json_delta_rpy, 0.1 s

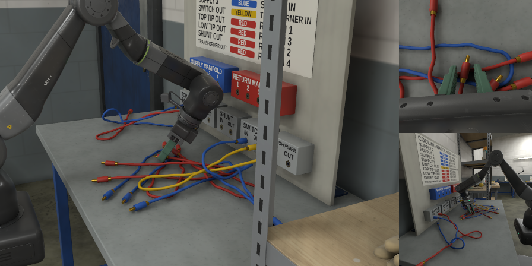R 537 15 23, -45 31 -84, 57 82 0, 29. Base. Camera 60 -1128 498, 44 84 -31, 89 -46 1

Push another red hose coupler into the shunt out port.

{"arm": {"grip": 0.00}}
